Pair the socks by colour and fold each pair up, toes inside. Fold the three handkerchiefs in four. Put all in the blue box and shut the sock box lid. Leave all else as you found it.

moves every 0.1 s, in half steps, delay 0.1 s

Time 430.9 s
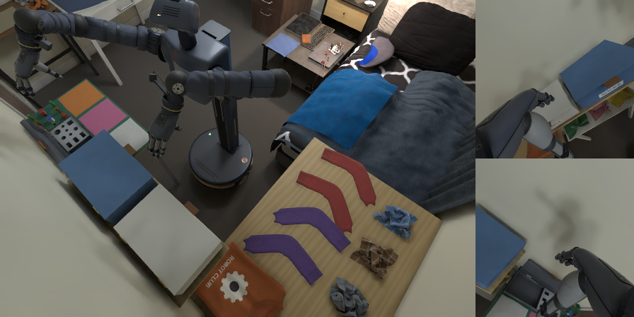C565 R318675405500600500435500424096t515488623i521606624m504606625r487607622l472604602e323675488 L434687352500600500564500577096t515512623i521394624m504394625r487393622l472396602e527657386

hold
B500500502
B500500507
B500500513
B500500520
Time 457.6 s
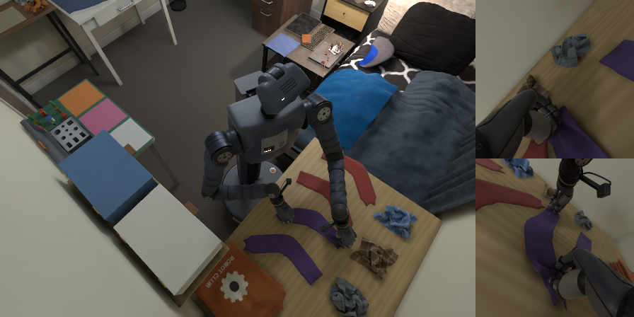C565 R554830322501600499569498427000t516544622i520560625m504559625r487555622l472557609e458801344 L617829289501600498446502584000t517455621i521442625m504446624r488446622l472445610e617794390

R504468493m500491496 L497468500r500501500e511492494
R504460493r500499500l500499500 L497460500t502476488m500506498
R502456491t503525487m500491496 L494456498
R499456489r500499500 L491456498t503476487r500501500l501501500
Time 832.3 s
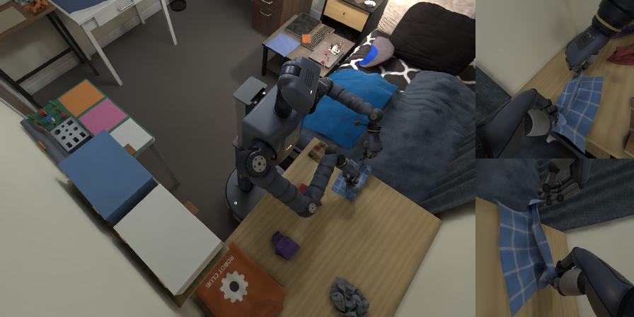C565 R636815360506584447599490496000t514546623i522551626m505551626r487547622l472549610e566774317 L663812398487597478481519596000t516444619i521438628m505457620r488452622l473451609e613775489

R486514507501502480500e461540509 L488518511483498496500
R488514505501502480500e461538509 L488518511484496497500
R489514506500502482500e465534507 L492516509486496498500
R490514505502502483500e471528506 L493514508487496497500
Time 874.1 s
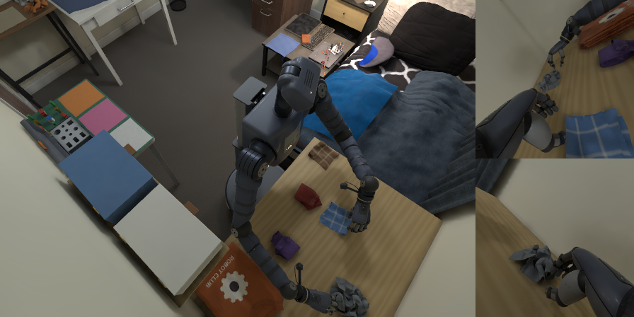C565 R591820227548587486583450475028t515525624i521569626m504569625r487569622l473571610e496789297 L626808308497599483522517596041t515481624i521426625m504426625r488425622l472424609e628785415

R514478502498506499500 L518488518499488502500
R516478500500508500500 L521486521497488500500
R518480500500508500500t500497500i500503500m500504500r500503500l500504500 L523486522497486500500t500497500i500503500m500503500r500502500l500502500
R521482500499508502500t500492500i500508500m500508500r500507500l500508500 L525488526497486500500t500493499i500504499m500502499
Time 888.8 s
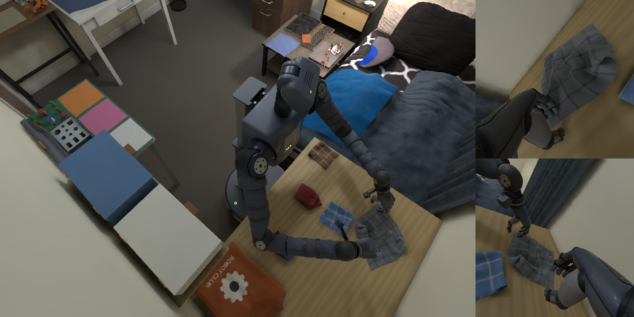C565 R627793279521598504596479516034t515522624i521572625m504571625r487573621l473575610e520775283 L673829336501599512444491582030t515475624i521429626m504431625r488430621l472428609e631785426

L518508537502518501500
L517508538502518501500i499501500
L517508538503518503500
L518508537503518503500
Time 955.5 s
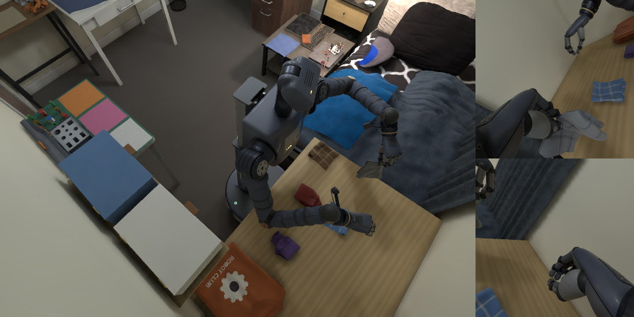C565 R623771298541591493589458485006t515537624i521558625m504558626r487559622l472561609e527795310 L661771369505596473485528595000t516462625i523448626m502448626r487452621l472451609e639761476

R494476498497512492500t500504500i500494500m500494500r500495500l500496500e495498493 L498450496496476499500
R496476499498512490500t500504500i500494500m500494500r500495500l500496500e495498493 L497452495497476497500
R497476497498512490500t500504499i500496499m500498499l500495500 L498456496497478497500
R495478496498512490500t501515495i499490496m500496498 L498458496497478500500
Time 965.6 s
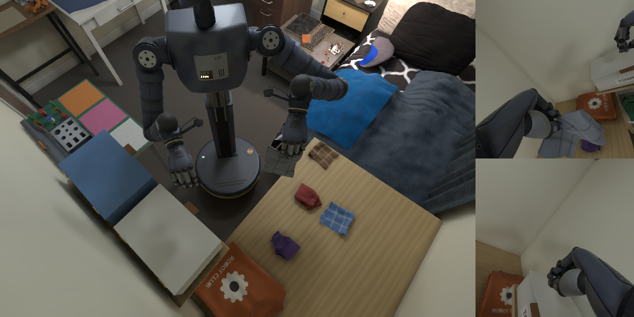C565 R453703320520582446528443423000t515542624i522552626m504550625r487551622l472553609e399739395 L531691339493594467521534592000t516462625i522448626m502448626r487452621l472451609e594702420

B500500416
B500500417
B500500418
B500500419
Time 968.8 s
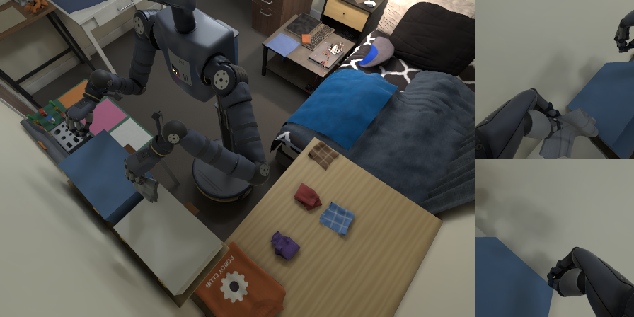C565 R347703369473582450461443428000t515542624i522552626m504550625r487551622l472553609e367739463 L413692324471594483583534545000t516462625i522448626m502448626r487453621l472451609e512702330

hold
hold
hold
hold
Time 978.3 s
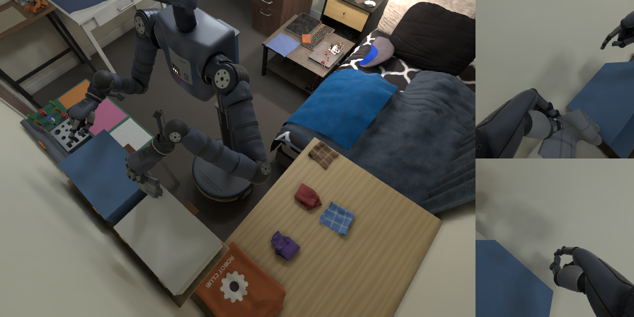C565 R348703369471577444464437431000t533578595i528610621m505540564r490537559l478537554e370741466 L414691324470594483582534545000t516462625i522448626m502448626r487453621l472451609e512702330

R509504492482498508500 L504498498
R509504492482498508500 L505500497
R511506491481498510500 L507500495500498500500
R512508489478498510500 L508498497
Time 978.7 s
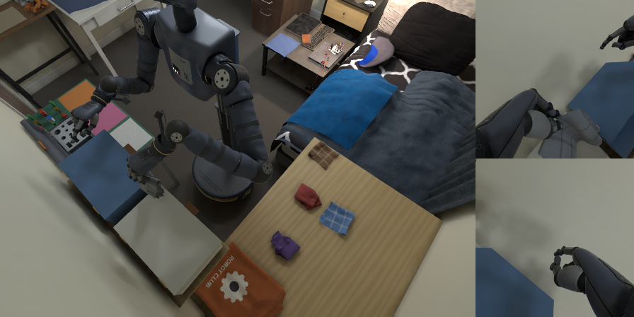C565 R350704366467567433470426440000t532578595i528610621m505540564r490537559l478537554e376745471 L415691323471594483582534546000t516462625i522448626m502448626r487453621l472451609e514702330

R513510490477498512500 L508498497
R514510493477498512500 L508500497
R514510493477498512500e533512529 L508500497500500503500
R516514493477498512500e531508529 L510498495500498503500
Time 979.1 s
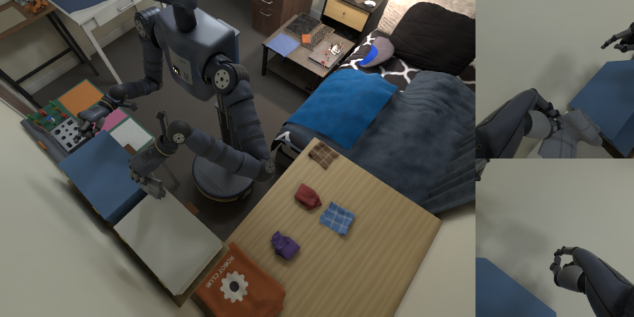C565 R352705364463553424476415452000t532578595i528610621m505540564r490537559l478537554e384748476 L417691323470594483582534546000t516462625i522448626m502448626r487453621l472451609e515701331

R526516501481496510500e543510527 L511498494
R536518513485496505500e562512527 L511498494
R547522525486498507500 L512498492
R555526534486498507500 L515500492
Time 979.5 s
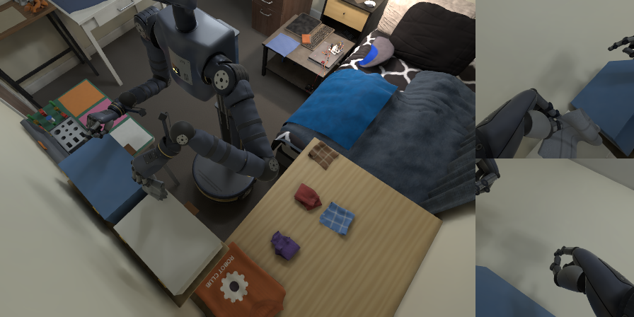C565 R359708365462540417483408464000t532578595i528610621m505540564r490537559l478537554e393750482 L419691321470594483581535547000t516462625i522448626m502448626r487453621l472451609e519700332

R558530540486496507500 L518500492500498500500
R557534541485496505500 L515498492
R551538539485496505500 L512498492
R544540535488496505500 L513498490
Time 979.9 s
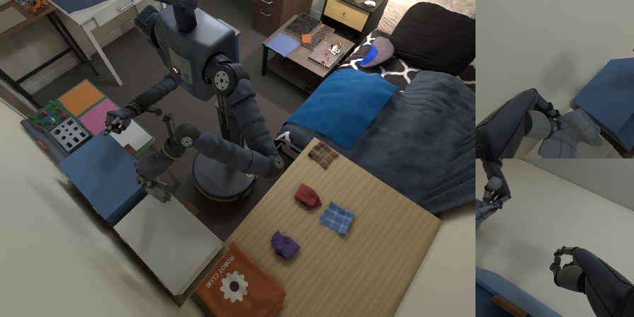C565 R372715374463529412488404474000t532578595i528610621m505540564r490537559l478537554e415749492 L423691319470594482581535547000t516462625i522448626m502448626r487453621l472451609e523699333

R535542527492496503500 L515502492
R529544522 L515500492
R527550521496498502500 L515500492
R523552520496496502500 L515500492
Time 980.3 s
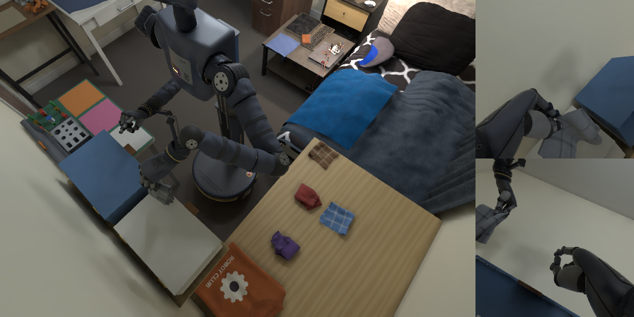C565 R380725380464522409492403479000t532578595i528610621m505540564r490537559l478537554e432744500 L426691317470594482581535547000t516462625i522448626m502448626r487453621l472451609e529697335

R518552516 L515500492
R513552509e506496508 L514500493
R507550504498498499500e496500505 L514500493500498500500
R503546500e490502499 L512498492
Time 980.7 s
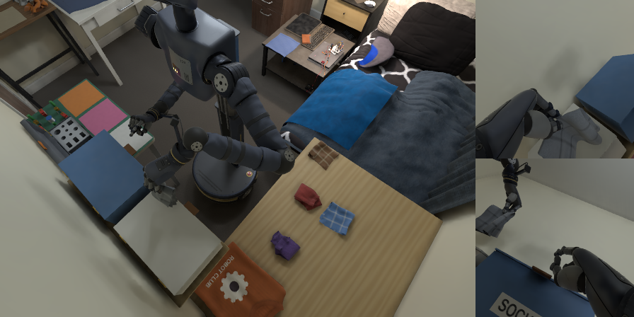C565 R384736383465521409492402480000t532578595i528610621m505540564r490537559l478537554e435743502 L429691315470594482581535548000t516462625i522448626m502448626r487453621l472451609e532696336

R501542498e486504498 L511500494
R500540497e484506497 L510500495
R498536496e488508492 L508500497500498500500
R497534495e494506489 L508500497
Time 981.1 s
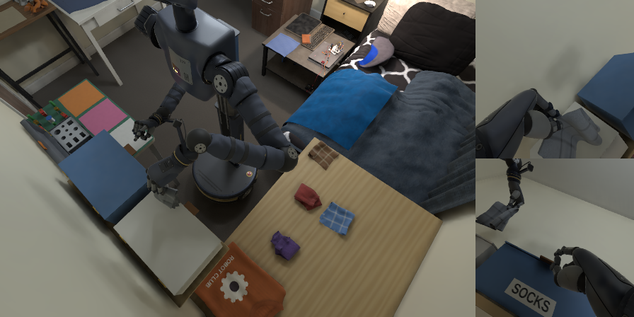C565 R384745382466521408492402481000t532578595i528610621m505540564r490537559l478537554e432744502 L432691314470594482580535548000t516462625i522448626m502448626r487453621l472451609e535695338

R494530495e495506488 L508500497
R495522496e495504490 L505500497
Re497502495
hold
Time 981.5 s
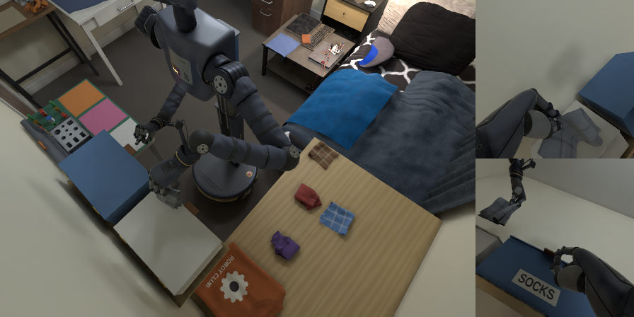C565 R383750381466521408492402481000t532578595i528610621m505540564r490537559l478537554e431745499 L433691313470594482580535549000t516462625i522448626m502448626r487453621l472451609e536695339

R500500500
hold
hold
R500500500499500502500
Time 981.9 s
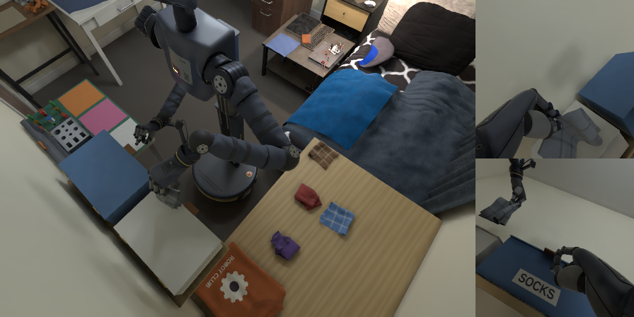C565 R383750381466521408492402481000t532578595i528610621m505540564r490537559l478537554e431745499 L433691313470594482580535549000t516462625i522448626m502448626r487453621l472451609e536695339

hold
R501500498
hold
hold
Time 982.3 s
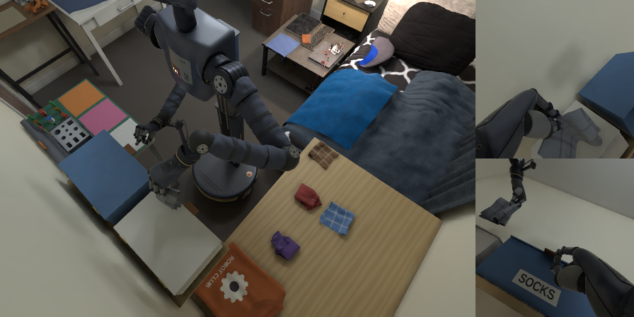C565 R383750381466520408493402481000t532578595i528610621m505540564r490537559l478537554e431745499 L433691313470594482580535549000t516462625i522448626m502448626r487453621l472451609e536695339

hold
hold
R497502497
R497504492496500502500
R493506486493500502500e479510485
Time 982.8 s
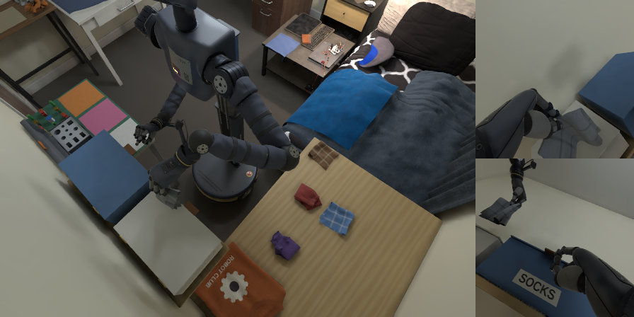C565 R383751380466520408493402481000t532578595i528610621m505540564r490537559l478537554e430745499 L433691313470594482580535549000t516462625i522448626m502448626r487453621l472451609e536695339

R492506482493500502500e472512484
R490506481492500503500e478510476
R490506481492500503500
R490504481493500502500
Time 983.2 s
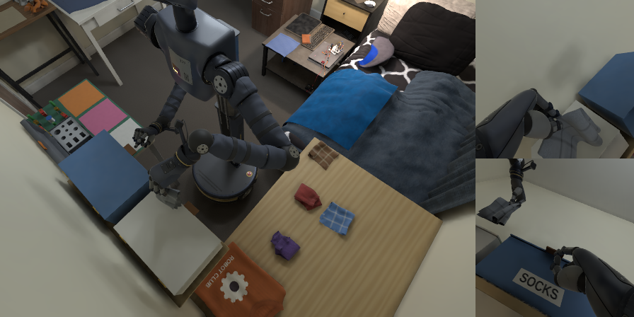C565 R381752377465514407495401487000t532578595i528610621m505540564r490537559l478537554e426747494 L433691313470594482580535549000t516462625i522448626m502448626r487453621l472451609e536695339

R490500481496500502500e480508480
R490498481e476508485
R492500482e479506487
R492498485
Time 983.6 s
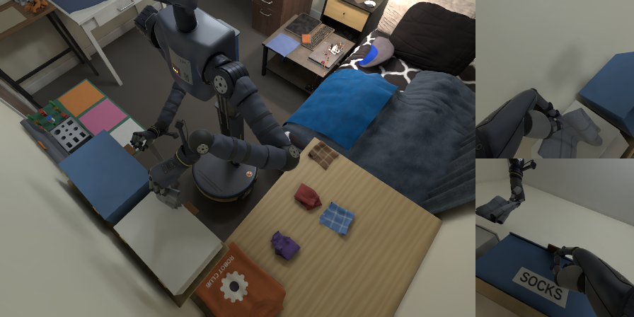C565 R379752372465510407496401490000t532578595i528610621m505540564r490537559l478537554e422749490 L433691313470594482580535549000t516462625i522448626m502448626r487453621l472451609e536695339

R494496489
R497490495
R500484500
R502484501
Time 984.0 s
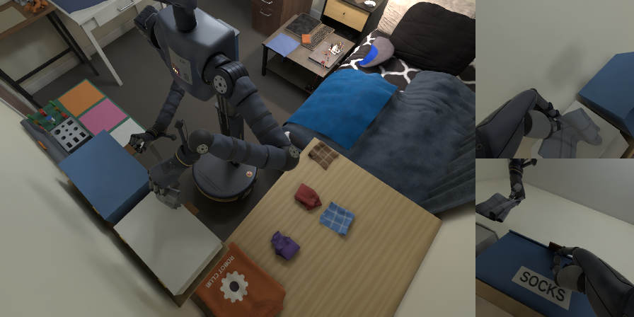C565 R378751370465510407496401490000t532578595i528610621m505540564r490537559l478537554e420749488 L433691313470594482580535549000t516462625i522448626m502448626r487453621l472451609e536695339

R500488500
R500488500
R500488500i501500500
R500486500
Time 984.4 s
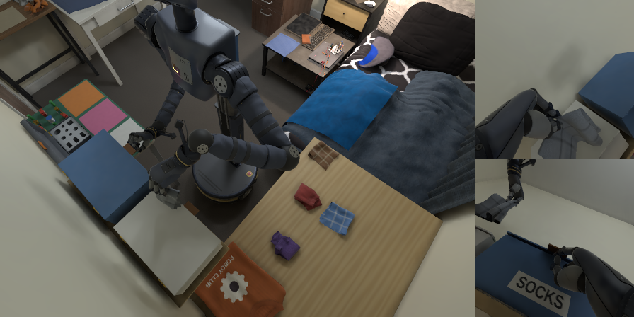C565 R378748370465511407496401490000t532578595i528609621m505540564r490537559l478537554e421749489 L433691313470594482580535549000t516462625i522448626m502448626r487453621l472451609e536695339

R500482503503500500500
R500478503504500498500
R500478503504500498500i500502500
R500476503504500498500
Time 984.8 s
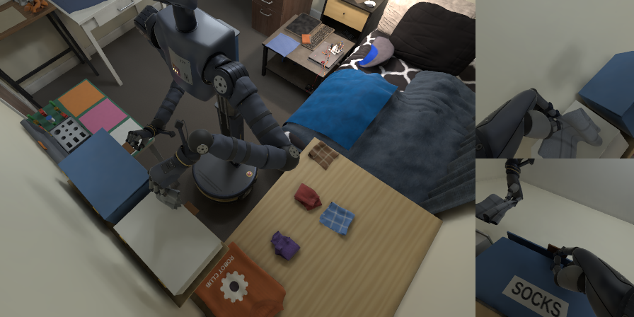C565 R378744370465512407496401488000t532578595i529608622m505540564r490537559l478537554e421749490 L433691313470594482580535549000t516462625i522448626m502448626r487453621l472451609e536695339

R500472500504500498500i500504499
R500470500504500498500
R497470500504500498500
R496466499504500498500i501503498
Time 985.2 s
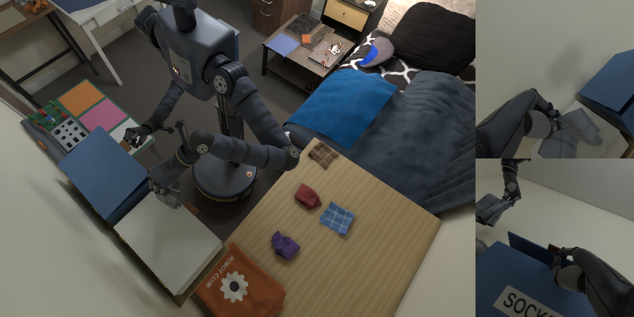C565 R378738370466517408494401484000t532578595i529609622m505540564r490537559l478537554e421749492 L433691313470594482580535549000t516462625i522448626m502448626r487453621l472451609e536695339

R495464496504500498500i501503498
R494462495i500503499
R492462493503500500500
R491466492503500500500
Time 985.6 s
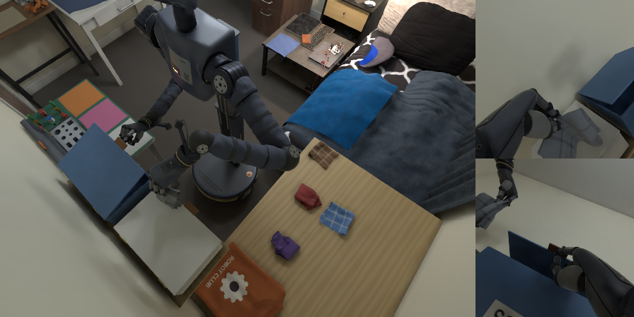C565 R376730369466520408493402482000t532578595i529610621m505540564r490537559l478537554e420749492 L433691313470594482580535549000t516462625i522448626m502448626r487453621l472451609e536695339

R492470491
R492472491501500498500i500502499
R491470489
R491472489501500498500i500501499
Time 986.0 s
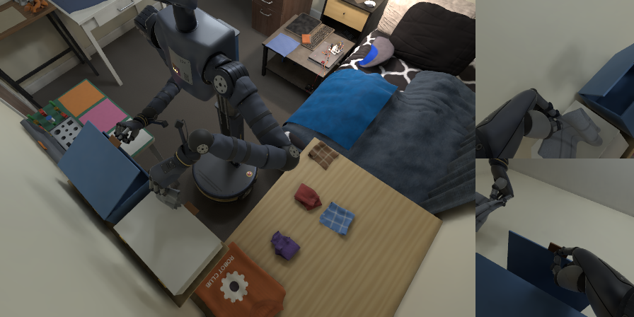C565 R375724367466521408493402480000t532578595i529611621m505540564r490537559l478537554e417750489 L433691313470594482580535549000t516462625i522448626m502448626r487453621l472451609e536695339

R492474491
R494484495
Ri500501500
hold
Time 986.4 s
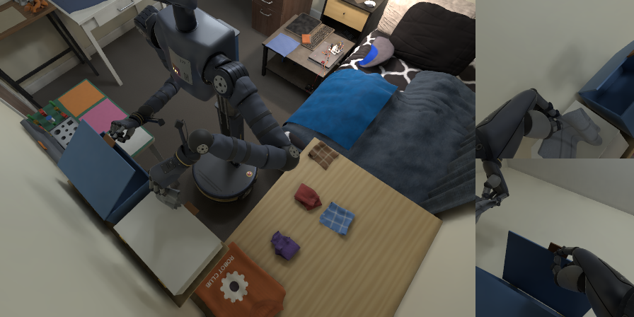C565 R373719365466522408492402480000t532578595i529611621m505540564r490537559l478537554e415750488 L433691313470594482580535549000t516462625i522448626m502448626r487453621l472451609e536695339

hold
R494488495503500500500i500501500
R491476489i499500500
R489472488503500500500i499500500
R489474488504500498500i500501500
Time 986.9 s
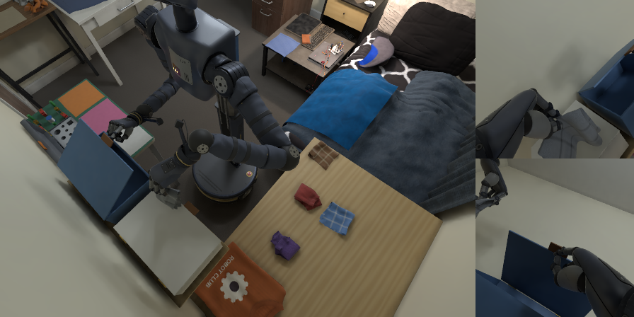C565 R372717364466523409492403478000t532578595i529610622m505540564r490537559l478537554e414750486 L433691313470594482580535549000t516462625i522448626m502448626r487453621l472451609e536695339

R489472488
R489474488501500498500
R488474487504500498500i501502499
R486476485
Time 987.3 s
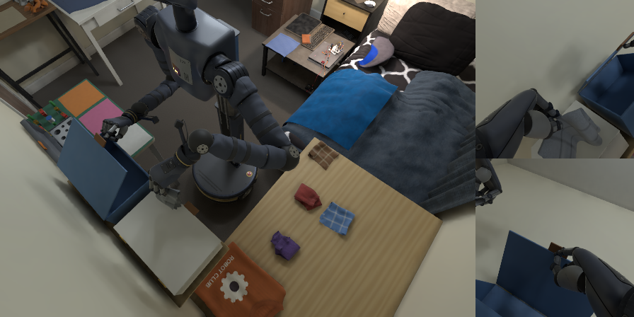C565 R369711361467526409491403476000t532578595i528610622m505540564r490537559l478537554e408751481 L433691313470594482580535549000t516462625i522448626m502448626r487453621l472451609e536695339

R486476485
R486478485503500500500i500502499
R486476485504500498500
R486476485i500501499
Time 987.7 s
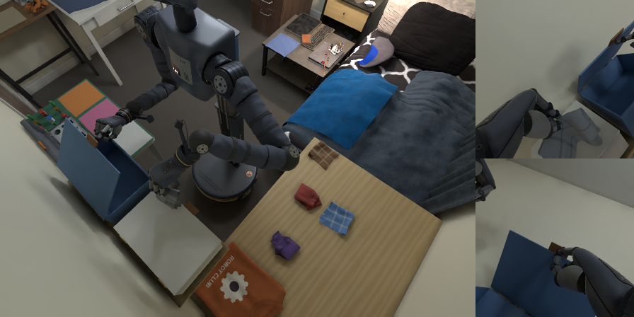C565 R366706358467528410491404474000t532578595i529610621m505540564r490537559l478537554e403751476 L433691313470594482580535549000t516462625i522448626m502448626r487453621l472451609e536695339

R486478485501500498500
R485480484503502500500
R484480481504502498500i500501499
R484480481
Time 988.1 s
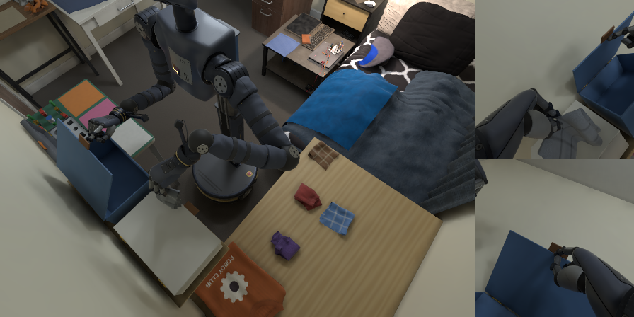C565 R364701355467530411490405472000t532578595i529610621m505540564r490537559l478537554e400750471 L433691313470594482580535549000t516462625i522448626m502448626r487453621l472451609e536695339

R485480484503500500500
R485482484503500500500
R483484483504500498500
R482484482
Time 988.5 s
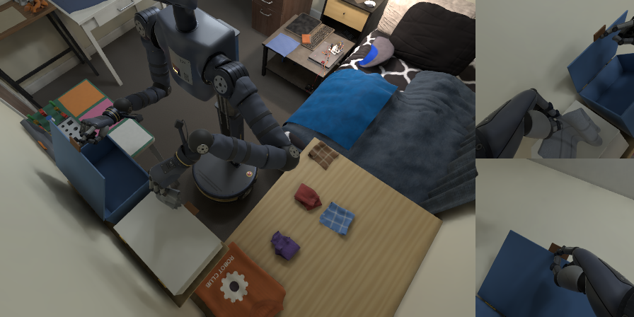C565 R360697351467532411489405470000t532578595i529610620m505540564r490537559l478537554e394749464 L433691313470594482580535549000t516462625i522448626m502448626r487453621l472451609e536695339

R483484480501500498500i500501500
R483486480504500498500
R483484480
R482484482503500500500i500499501
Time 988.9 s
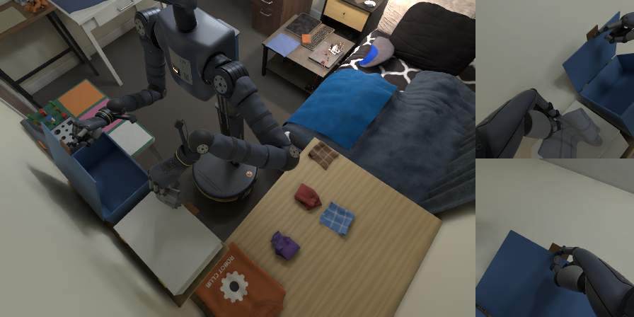C565 R356694347467534412488406468000t532578595i529611620m505540564r490537559l478537554e390747460 L433691313470594482580535549000t516462625i522448626m502448626r487453621l472451609e536695339

R482486482
R481490479501500498500
R481490479504500498500i499500500
R481490479504500498500
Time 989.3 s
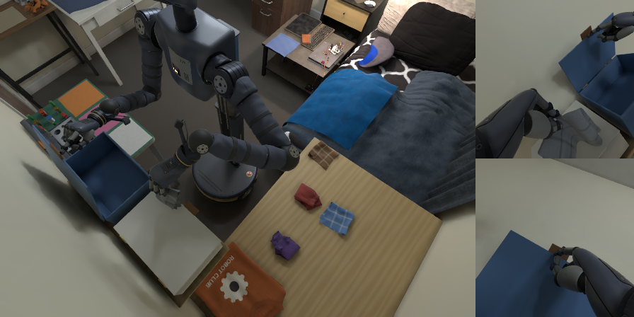C565 R352691342468536413487407466000t532578595i529610621m505540564r490537559l478537554e383744454 L433691313470594482580535549000t516462625i522448626m502448626r487453621l472451609e536695339

R481490479
R483490480501500498500
R483492483504500498500
R485494484
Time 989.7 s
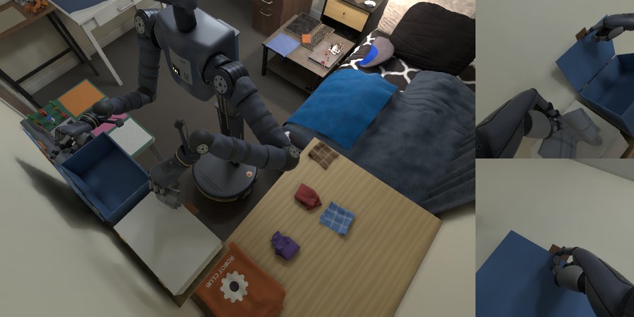C565 R348689337468539413487408464000t532578595i528609621m505540564r490537559l478537554e379741450 L433691313470594482580535549000t516462625i522448626m502448626r487453621l472451609e536695339

R486494485
R486496485501500498500i501500500
R492498491
hold
